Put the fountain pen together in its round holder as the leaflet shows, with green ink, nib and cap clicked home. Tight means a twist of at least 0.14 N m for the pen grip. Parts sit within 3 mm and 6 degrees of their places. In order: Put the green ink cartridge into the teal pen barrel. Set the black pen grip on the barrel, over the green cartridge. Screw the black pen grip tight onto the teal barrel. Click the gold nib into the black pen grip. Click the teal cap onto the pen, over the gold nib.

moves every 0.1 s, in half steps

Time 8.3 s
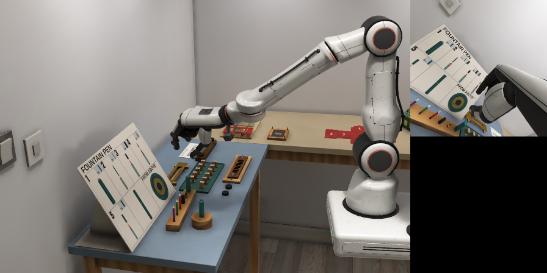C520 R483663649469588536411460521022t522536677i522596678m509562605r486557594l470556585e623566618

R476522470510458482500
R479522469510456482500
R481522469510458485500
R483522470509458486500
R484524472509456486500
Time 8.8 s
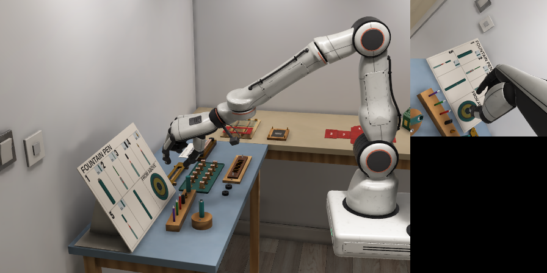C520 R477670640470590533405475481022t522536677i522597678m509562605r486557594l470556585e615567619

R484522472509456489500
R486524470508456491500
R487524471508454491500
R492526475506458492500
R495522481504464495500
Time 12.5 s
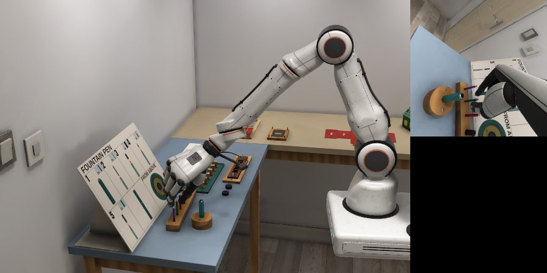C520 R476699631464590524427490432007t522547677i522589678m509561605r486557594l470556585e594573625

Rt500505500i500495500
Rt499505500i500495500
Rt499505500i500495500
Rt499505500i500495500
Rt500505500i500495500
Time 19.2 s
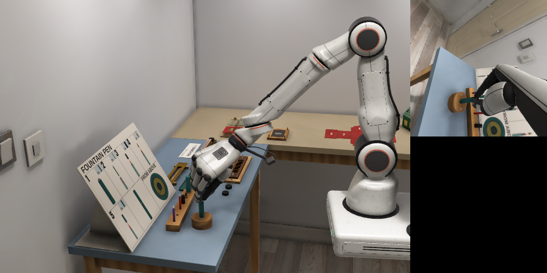C520 R497693625464590524428490431000t521556676i523579678m509564589r486561579l469559572e615567620

Rt500503499i500498499
Rt500499500i500501500
Rt500499500i500501500
Rt500498500i500502500
Rt500498500i499502500
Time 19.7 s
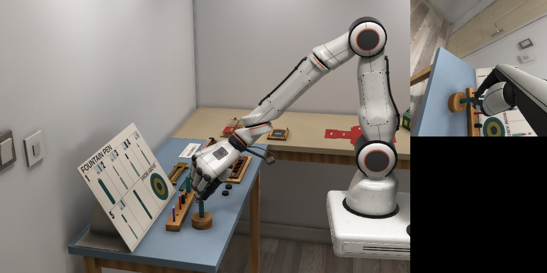C520 R497693625464590524428490431000t521554676i523581678m509564589r486561579l469559572e615567620

Rt500494500i499506500m500499502r500499502l500499502
Rt500488500i498511500m500501505r500496504
Rt500485500i499514500m500500507r500498508l501497507
Rm500496508r500499506l501499505
Rm500498509r500500504l502497505
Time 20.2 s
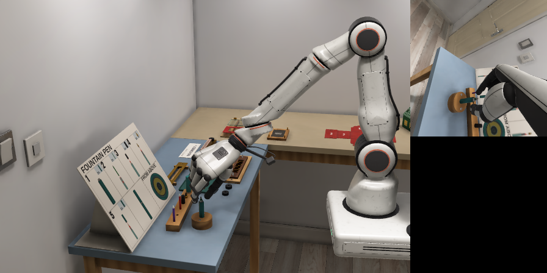C520 R497693625464590524428490431020t521538676i522595678m509563597r486558587l469556578e615567620

Rm499499507r500500503l501498504
Rm500500503r500500503l501499504
Rm500500503r500500503
R503496500r500500503l500501502
R502484501r500500503l500501502
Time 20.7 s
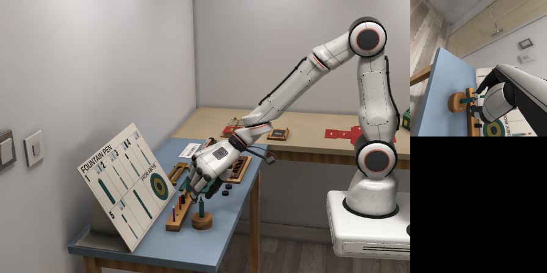C520 R497693625464590524428490431022t521536676i522597678m509561605r486557592l470555583e615567620

R500472503498500499500
R491472514494506495500
R484480526489512491500
R475488537485518487500
R470492545481520485500
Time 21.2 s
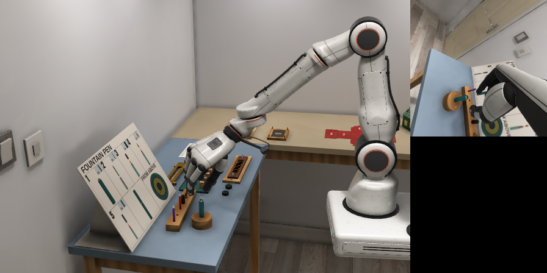C520 R494688629472594520422490438022t521536676i522597678m509561605r486557594l470556585e614567621

R465494554480522483500
R464496559480524483500
R462496562480524483500
R461496563480524483500
R464502559483522486500
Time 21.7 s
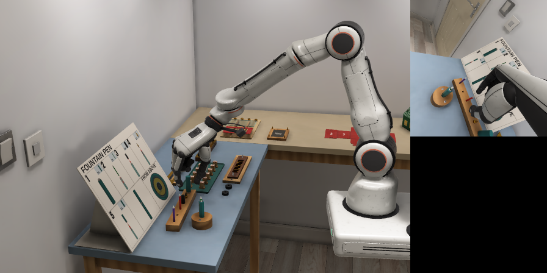C520 R485687645491599505410494458022t521536676i522597678m509561605r486557594l470556585e600571628

R472508547488516490500
R480510533492510494500
R488510521497506497500
R495508509
R500502503
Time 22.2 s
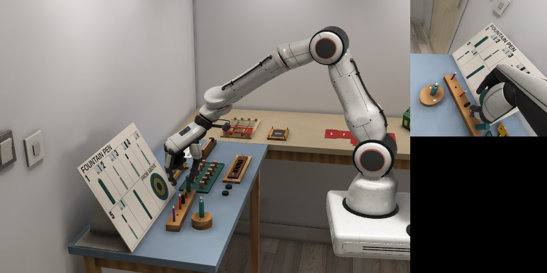C520 R480690653497600499406497466022t521536676i522597678m509561605r486557594l470556585e592575633

hold
hold
hold
hold
R501508498
R501522498
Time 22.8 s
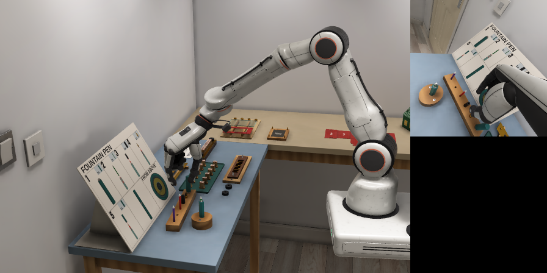C520 R480691653497600499406497466022t521536676i522597678m509561605r486557594l470556585e592575633

R501538498
R501546498
R501548498
R503540500
R503528500
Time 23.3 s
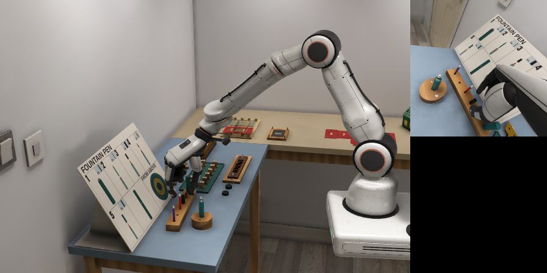C520 R480703652497600499406497466022t521536676i522597678m509561605r486557594l470556585e586578636

R502516501
R503508500
hold
hold
hold
Rt501502500i500498500
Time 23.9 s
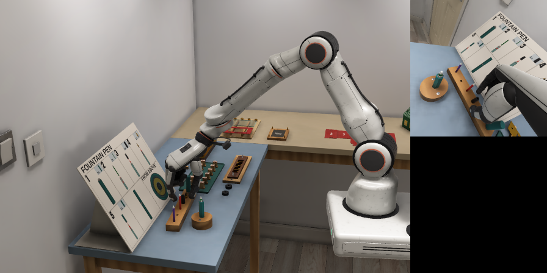C520 R480705652497600499406497466022t521536676i522597678m509561605r486557594l470556585e585579636

R500498500t501505500i500495500
Rt500504500
Rt500504500i500495500
Rt500503500i500495500
Rt500503500i500495500
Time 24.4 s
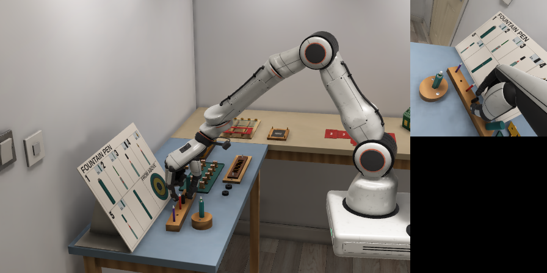C520 R479705652497600499406497466012t522543676i522590678m509561605r486557594l470556585e585579636

Rt500503500i500495500
Rt499504500i500495500
Rt500504500i501495500
Rt500504500i501494500
Rt500504500i500495500
